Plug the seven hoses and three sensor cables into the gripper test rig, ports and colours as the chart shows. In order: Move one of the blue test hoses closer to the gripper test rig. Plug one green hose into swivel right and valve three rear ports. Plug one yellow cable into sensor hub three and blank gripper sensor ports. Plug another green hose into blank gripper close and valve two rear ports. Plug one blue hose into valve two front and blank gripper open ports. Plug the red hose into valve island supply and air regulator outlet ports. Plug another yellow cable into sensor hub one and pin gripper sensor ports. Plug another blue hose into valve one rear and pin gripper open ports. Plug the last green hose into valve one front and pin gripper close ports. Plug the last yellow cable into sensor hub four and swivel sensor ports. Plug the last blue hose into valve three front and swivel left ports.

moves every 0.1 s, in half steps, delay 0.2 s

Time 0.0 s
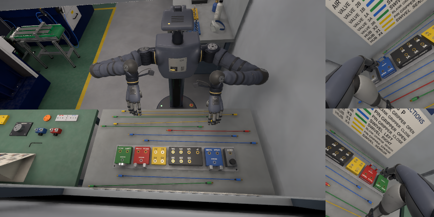C560 R452676357500600500498500400096t515488623i521606624m504606625r487607622l472604602e383659412 L551691346500600500501500600096t515512623i521394624m504394625r487393622l472396602e625670393

hold
Lm500502500
Li498500500m500519499r500511501l500502501
Li496500500m500544485r500542494l502524507
Li495500500m501556462r502564467l506554496
Lm502543456r503553448l507562468
Li498500500m502519467r502525453l504540454
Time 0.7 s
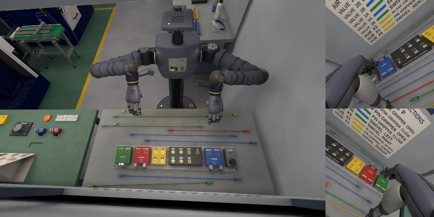C560 R451676357500600500498500400096t515488623i521606624m504606625r487607622l472604602e383659412 L551691346500600500501500600087t515512623i518395624m504426618r487420621l473409608e625670393

Lr501504475l502513464
Lm501501493
Lm500500496r500500498
Rm500498500 Lr500500498l501500498
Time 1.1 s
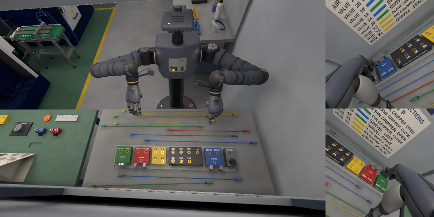C560 R451676357500600500498500400096t515488623i521606624m504606625r487607622l472604602e383659412 L551691346500600500501500600072t515512623i516395624m506456578r490460568l478461564e625670393

Ri498500500m500481499r500489501l500498501
Ri496500500m500456485r500458494l502476507 Ll500500498
Ri495500500m502444462r502436467l506446496 Ll500500498
Rm502457456r503447447l507438468
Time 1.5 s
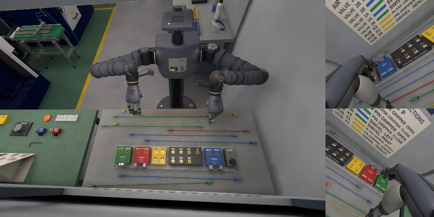C560 R451676357500600500498500400096t515488623i521606624m504602625r487605622l472604602e383659412 L551691346500600500501500600072t515512623i516395624m506456575r490460567l479461562e625670393

Ri498500500m502481467r502475452l504460454
Rm501495486 Ll500500499
Rm500498493l501500485
Rm500500495r500500498l501500497
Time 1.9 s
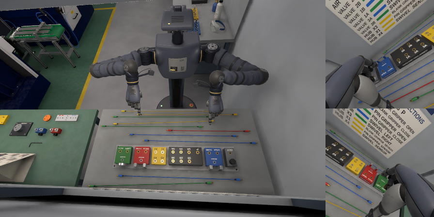C560 R451676357500600500498500400071t515488623i516604624m506544580r490540570l478538570e383659412 L551691346500600500501500600072t515512623i516395624m506456575r490460566l479461560e625670393

R500496500l501500498 L500496500
R500484500e500484500 L500484500e500484500
R500468500l500500498e500466500 L500468500e500466500
R501454502l500500498e500456500 L501454502e500456500
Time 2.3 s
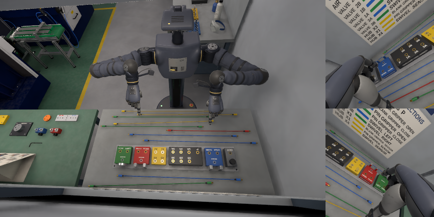C560 R451675357500600500498500400072t515488623i516605624m506544574r490540567l479539562e383659412 L551691346500600500501500600072t515512623i516395624m506456575r490460566l478461560e625670393

R501446502e501454497 L501448502e497454499
R500450500e501456497 L500450500e497454499
R500458500e500458500 L500456500e500456500
R500462500e499460503 L500460500e500460500
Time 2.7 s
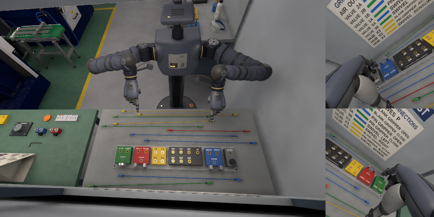C560 R452664357500600500498500400072t515488623i516605624m506544574r490540567l478539560e384650412 L551680346500600500501500600072t515512623i516395624m506456575r490460566l478461560e625661393

R500464500e500464500 L500464500e500464500
R500462500e500464500 L500464500e500464500
R500466500e500464500 L500466500e500466500
R500476500e497468503 L501476502e503468501
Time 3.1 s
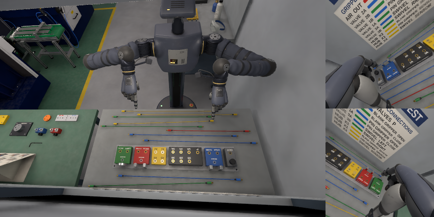C560 R451657357500600500498500400072t515488623i516605624m506544574r490540567l478539560e384641412 L551672346500600500501500600072t515512623i516395624m506456575r490460566l478461560e625652393

L501490502
L500498500
hold
hold
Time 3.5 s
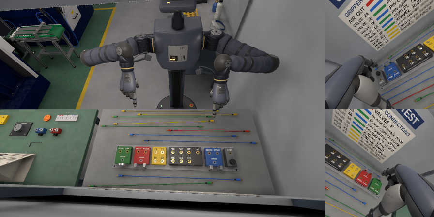C560 R451652357500600500498500400072t515488623i516605624m506544574r490540567l478539560e383634412 L551667346500600500501500600072t515512623i516395624m506456575r490460566l478461560e625645393

hold
R501498502
R503500501499500498500
R508504499503500495500
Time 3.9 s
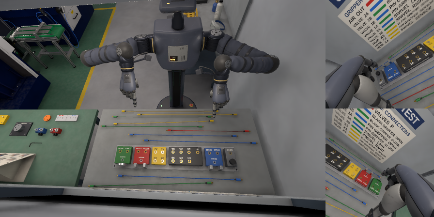C560 R451652357500600500498500400072t515488623i516605624m506544574r490540567l478539560e383635412 L551667346500600500501500600072t515512623i516395624m506456575r490460566l478461560e625646393

R516510499505498488500
R527514498507498481500
R535518499509498476500
R544520501512498471500
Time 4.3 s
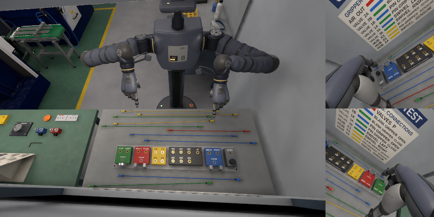C560 R454653357507600502499502400072t515488623i516605624m506544574r490540567l478539560e383636412 L551667346500600500501500600072t515512623i516395624m506456575r490460566l478461560e625646393

R551522501514500466500
R557522501518500458500
R563518501520502452500
R566514502525506448500
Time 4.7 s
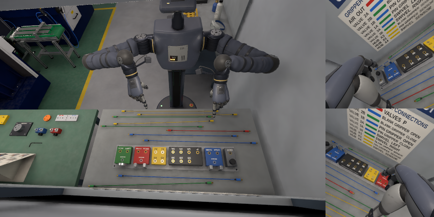C560 R464657357526596511501511401072t515488623i516605624m506544574r490540567l478539560e384639410 L551667346500600500501500600072t515512623i516395624m506456575r490460566l478461560e625646393

R568508503530508442500
R568500502534512437500
R561494495539516433500
R555486487545520429500
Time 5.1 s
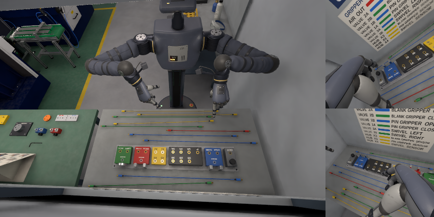C560 R482659358566570527506531405072t515488623i516605624m506544574r490540567l478539560e384647409 L551667346500600500501500600072t515512623i516395624m506456575r490460566l478461560e625646393

R543480478550526425500
R528476464555530422500
R509478449559534420500
R489486434564538419500e504564518
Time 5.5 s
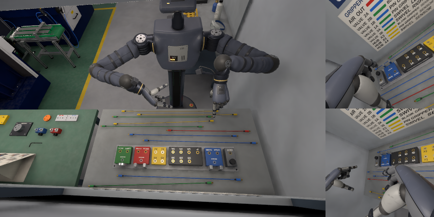C560 R494654354595514529516558420072t515488623i516605624m506544574r490540567l478539560e385657409 L551667346500600500501500600072t515512623i516395624m506456575r490460566l478461560e625646393

R468496420567542420500e506564519
R446508408567546420500
R425516402564550419500
R408522401556552419500
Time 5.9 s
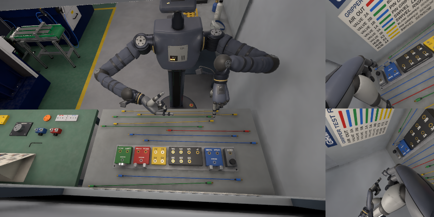C560 R492649340590456497534574443072t515488623i516605624m506544574r490540567l478539560e386670412 L551667346500600500501500600072t515512623i516395624m506456575r490460566l478461560e625645393

R394522406546554420500
R384518413538556421500
R377512424530556423500e525542500
R371508438522556424500e527536493
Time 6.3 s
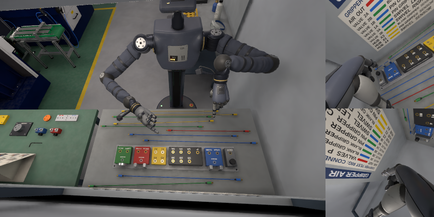C560 R470652316539427444560566456072t515488623i516605624m506544574r490540567l478539560e388682416 L551667346500600500501500600072t515512623i516395624m506456575r490460566l478461560e625645393

R368508454516558424500e534540489
R368518469514558424500e539540485
R372528482511556423500e539534483
R383548495511552421500e538530482
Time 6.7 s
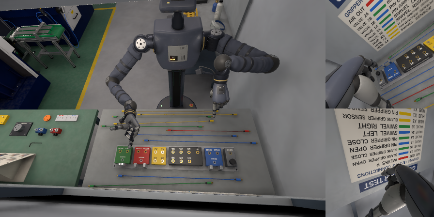C560 R439655301469437429569537437072t515488623i516605624m506544574r490540567l478539560e395691415 L551667346500600500501500600072t515512623i516395624m506456575r490460566l478461560e625645393

R401566504513550416500e536524480
R421586510513546410500e533514477
R450598514511540404500e522504478
R479598513512534406500e512492477
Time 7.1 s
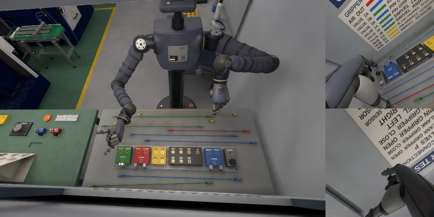C560 R410668300417480448551507415072t515488623i516605624m506544574r490540567l478539560e402697412 L551667346500600500501500600072t515512623i516395624m506456575r490460566l478461560e625645393

R502586512511528417500e502482479
R514574512510524427500e495478483
R519560513510522438500e491478486
R521548514508522447500e490478488
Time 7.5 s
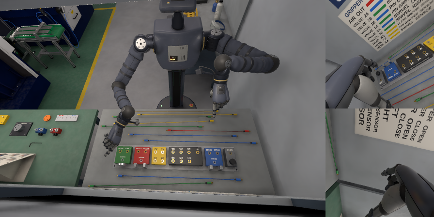C560 R405694304418551475521488403072t515488623i516605624m506544574r490540567l478539560e405696408 L551667346500600500501500600072t515512623i516395624m506456575r490460566l478461560e625645393

R519540515508520453500e489478491
R516532516508520460500e488480495
R516528516507518464500e490482495
R513524515507516470500e491484497
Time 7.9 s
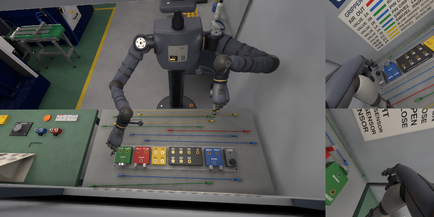C560 R410706308441581491501490401072t515488623i516605624m506544574r490540567l478539560e403692405 L551667346500600500501500600072t515512623i516395624m506456575r490460566l478461560e625645393

R511516513507516475500e492484496
R510512512506514479500e493488498
R507510510506510486500e495492497
R504506507503508491500e496494499
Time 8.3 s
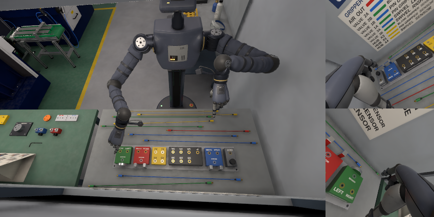C560 R413711312460592502486496401072t515488623i516605624m506544574r490540567l478539560e401688404 L551667346500600500501500600072t515512623i516395624m506456575r490460566l478461560e625645393

R501502504502504493500
R501502502
R501500502
hold
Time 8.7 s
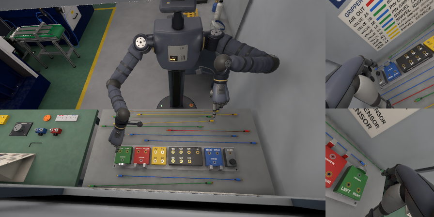C560 R415713313467594506481500402072t515488623i516605624m506544574r490540567l478539560e400686404 L551667346500600500501500600072t515512623i516395624m506456575r490460566l478461560e625645393

hold
Rt500502501i500498501 L527526481499500498500t500498501i500502501
Rt500510501i499490501 L557550461500500494500t500490501i500510501
Rt500512501i499489501 L570560455500500494500t500488501i500511501
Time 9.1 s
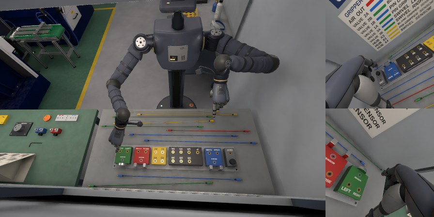C560 R415713314467594506481500402072t515488623i516605624m506544574r490540567l478539560e400687404 L551668345500600500502500600072t515512623i516395624m506456575r490460566l478461560e625645393

Rt500514501i500487500 L570560455498500494500t500486501i499513500
Ri500487490 L568558455500500494500i499513490
Ri500487485 L565556454500500494500i500514485
R498500501500502500500t500500497i501489484 L563558455498500492500t500500497i501511484
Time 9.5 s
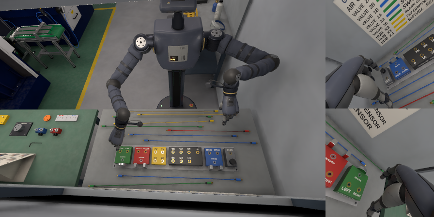C560 R415713314466594506481500402055t515499625i515593625m506544574r490540567l478539560e400687404 L565679337504600500501500600055t515501625i515407625m506456575r490460566l478461560e631651401

Rt500504494i501490491 L566560456498500492500t500496494i502509491
Rt501510486i502490496 L567558453498500494500t500490486i501510496
Rt500511483i501490499 L567558453498500494500t500489483i501510499e506510511
Rt501510487i501495500 L566558456500500494500t501490487i501505500e501508504
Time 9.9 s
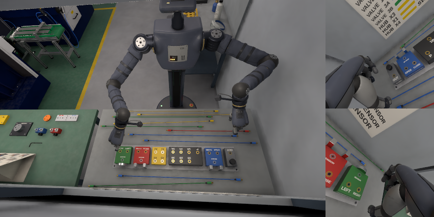C560 R415713314467594507481500402038t516507622i516575608m506544574r490540567l478539560e400687404 L582694325510599500502500600038t516493622i516425608m506456575r490460566l478461560e635656406

Rt501509493i501495500 L566558456500500494500t501491493i501505500e497512499
Rt501510498i500496500 L563558455498500492500t501490498i500504500
Ri500499500 L560554458498500492500i500501500
Rt500504498i501494497m500500499r500501498l501500498 L538532473t500496498i501506497m500500498r500499499l501499499
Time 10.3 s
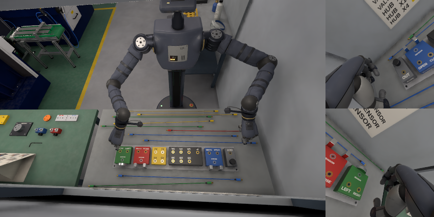C560 R415713314467594507481500402020t517520607i518567608m506544574r490540567l478539560e400687404 L597707315515599501502499600020t516480607i518433608m506456575r490460566l478461560e635659407

Rt500499500i500499500m500500501r500501500l501500499 L512510492t500501500i500501500m500500499r500499500l501500500
Rt500502500m500500501 L498498501t501498500
Rr500500501l500500501 Lm500500501r500500501
Rt501504500 Lt501496500
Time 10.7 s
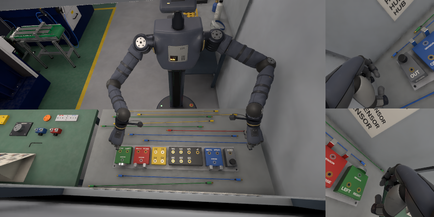C560 R415713314466594507481500402014t517525606i518563607m506544574r490540566l479539559e400687404 L604713310518598500502500600013t517475606i518437607m506456573r490459566l479461559e634661406

Rt500506498i501493497m500500499r500500499l500500499 Lt500494498i501507497m500500499r500500499l500500499
Rt500502500i500499500m501500500r500500499l501500500 Lt500498500i500501500m500500501r500500499l499500500 B504500500
Ri500501500m501500500r500499500l501500500 Li500499501r500501500l500499500 B515500499
Rm500500501r500500501l500500501 Li499496501m500500501r500500501l500500501 B530500498
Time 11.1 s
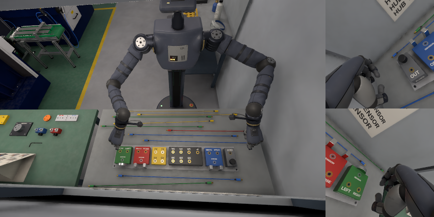C560 R415713314467594507481500402007t517530605i518562607m506544574r490540566l479539559e400687404 L604713310518598500502500600007t518470605i518438607m506456573r490460566l479461559e634661406

Ll501500500 B543500497
B551500496
B553500496
B549500496
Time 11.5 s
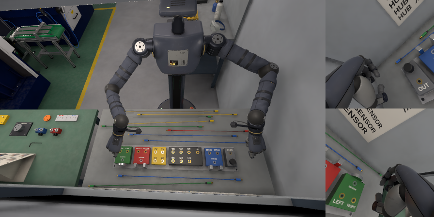C560 R414712300467594506480500402009t517530606i518565607m506544575r490540567l479539560e399687393 L602712295518598499502500600009t518470606i518435607m506456575r490460566l479461560e634661393

B539500496
B525500498
B510500499
hold
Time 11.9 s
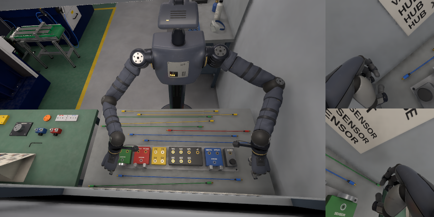C560 R411713280467594508479501402009t517530606i518565607m506544575r490540567l478539560e398687373 L600714273518598500504499600009t518470606i518435607m506456574r490460566l479461560e632661371

hold
hold
hold
R498510492 L498510494
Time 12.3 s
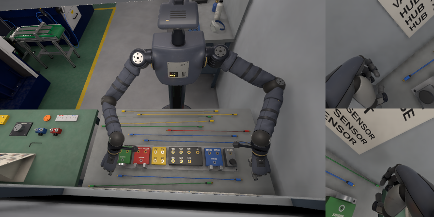C560 R411712281467594507479500402009t517530606i518565607m506544575r490540567l478539560e398687370 L600712274518598499504500600009t518470606i518435607m506456574r490460566l479461560e632661368

R495544485 L495544485
R493580477 L492580475
R490598470 L490598470
R488600464 L490600468
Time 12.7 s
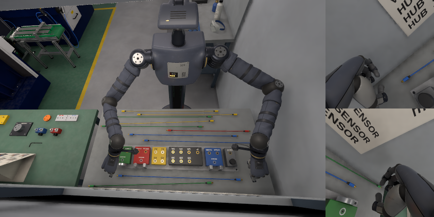C560 R410719278467594508479500402009t517530606i518565607m506544575r490540567l478539560e399688370 L599719271517598500504500600009t518470606i518435607m506456574r490460566l479461560e631663367

R491602465500498500500 L488602468
R491592471 L489594472e457536472
R495556483 L495556483
hold
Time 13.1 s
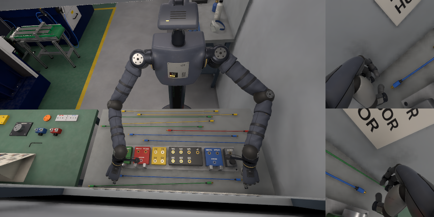C560 R408741270467594508479501402009t517530606i518565607m506544575r490540567l478539560e406694368 L596742264517598500504499600009t518470606i518435607m506456574r490460566l479461560e623672361

L501498502
R499498503
hold
hold
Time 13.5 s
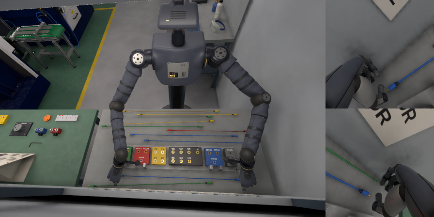C560 R408746269467594508479501402009t517530606i518565607m506544575r490540567l478539560e409695367 L596746262518598500504500600009t518470606i518435607m506456574r490460566l479461560e619675358

L499500498
R498500501 L499500498
R498500501
hold
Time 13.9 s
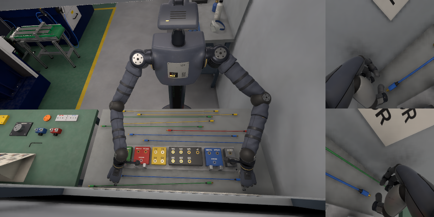C560 R407746269467594507479501402009t517530606i518565607m506544575r490540567l478539560e408695367 L596746262518598499504500600009t518470606i518435607m506456574r490460566l479461560e619675358

hold
R500520500 L499522503
R501542502 L499544503
R501552504 L499552503
R503550501498500501500 L499548503
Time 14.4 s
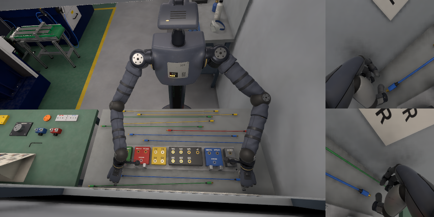C560 R407748269467594507479500402009t517530606i518565607m506544575r490540567l478539560e409696367 L596748262518598499504500600009t518470606i518435607m506456574r490460566l479461560e618676358

R501542502 L501540502500498500500
R501530502 L501532502
R500520500 L501522502
R500514500 L499516503
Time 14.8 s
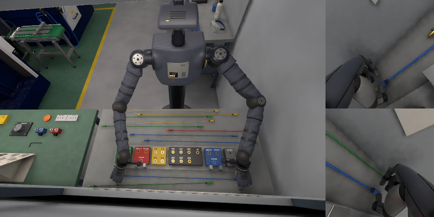C560 R407759269466594507479500402009t517530606i518565607m506544575r490540567l478539560e412699368 L596759263517598500503500600009t518470606i518435607m506456574r490460566l479461560e615681357

R500508500 L500508500
hold
hold
Rt500504500i500496500 Lt500496500i500504500
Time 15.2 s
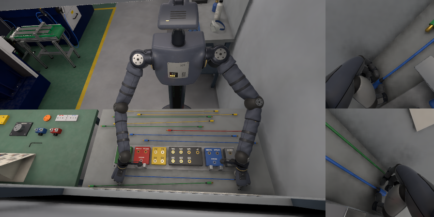C560 R407762269466594507479500402009t517530606i518565607m506544575r490540567l478539560e414700367 L596762263517598500503500600009t518470606i518435607m506456574r490460566l479461560e613683357

Rt500505500 Lt500495500
Ri500495500 Li501505500
Ri500495500 Li501505500
hold
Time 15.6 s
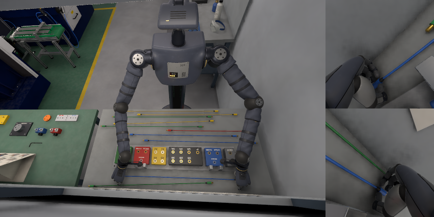C560 R407762269466594507479500402006t517532606i518562607m506544575r490540567l478539560e414700367 L596762263517598500503500600005t518468606i518438607m506456574r490460566l479461560e613683357

Rt501500499i501497499m500500499r500500499l500500499 Lt500501499i500502499r500500499
Rt502508495i502491494m500500497r500500497l501500498 Lt501493495i501508495m500500497r500500497l500500498
Rt502515491i503485490l501500497 Lt502485491i503514490l500500497
Rt502517490i503484489m500500497r500500497 Lt502483490i503515490m500500497r500500497
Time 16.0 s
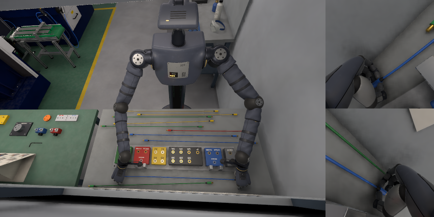C560 R407762269466594507479500402003t517534606i518559608m506543574r490540567l478539560e414700367 L596762263517598500503500600002t518466606i519441608m506456574r490460566l479461560e613683357

Rt501516492i503484491m500500497r500500497l501500497 Lt502484492i504517490m500500497r500500497l501500497
R500502500t500511495i501488494m500500497r500500497 L498502501t502484492m500500497r500500497
Rt500507497i501492496m500500497r500500497l501501498 Lm500500497r500500497l501499498
Rt501508496i502491495m500500497r500500497l500500498 Lm500500497r500500497l500500498
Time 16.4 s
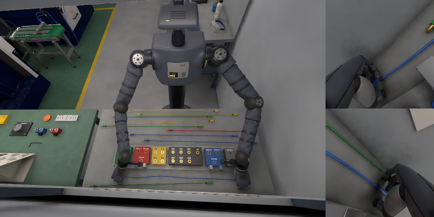C560 R407762269466594507479500402000t518536605i520558607m506544571r490540563l479539557e414700367 L596762263518598500503500600000t518464604i519442606m506456571r490460563l479461557e613683357

Rt501507497m500500497l500500498 L500502500
Rt501509496i502490494m500500497r500501497l500500498 Lm500500497r500499497l500500498
R501498502t501512494i502487492m500500497l500501498 L500498500
R503480501t501514493i502485491r500501498 L500478500i504517489m500500497l500499498
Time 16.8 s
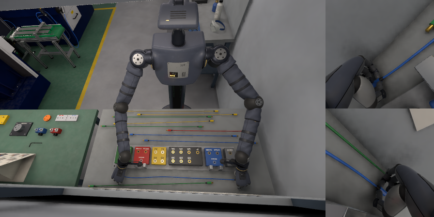C560 R407762269466594507479500402000t518535605i519558608m506544567r490540560l479539554e414700367 L596762263517598500503500600000t518464605i519443607m506456567r490460559l479461554e613683357

R502458499t501515492i501485490m500501498r500501498l500501499e480486502 L498456501
R499442504t501513493i500486491l500501499e472480505 L497442505m500499498r499499499l500499499
R500434513500498500500t501508496i500490494m500501498l500501499 L495434512
R500420521500494500500t501507497i500492495m500501499r499501499l500501499 L493418519
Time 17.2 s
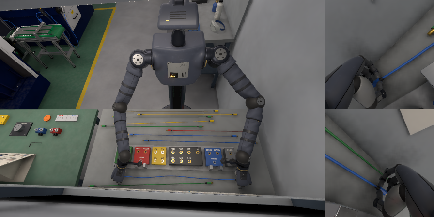C560 R408758269466594507479500402000t518536605i520558608m506544564r490541557l479540552e411698368 L596758263517598500503500600000t518464605i519443607m506456564r491459557l479460552e615681358

R500406527502492499500t501509496i501490494 L490406528r500499499l500499499e542454520
R498398534502490499500t501511495i502488493r499502499 L490398535e540452521
R496402541500490500500t502513493i503486491 L488402542e538456526
R490424562500492500500t502515492i503485490r500501500 L486424561
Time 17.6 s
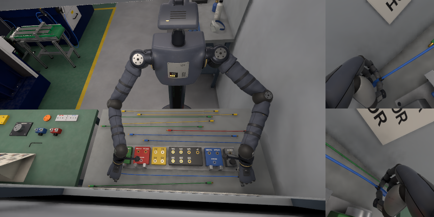C560 R408740273466594505483500401001t518535605i519558608m506545562r490542556l478542551e403694371 L594740267518598499503500600000t518464605i519443607m506455563r490458556l478459551e623673361

R487450584502492499500t502517491i504483489 L482450583
R483478598502494499500t501518490i504483488 L483478598
R479500605502496499500 L481498605
R478510608502496499500t501517490 L482510607
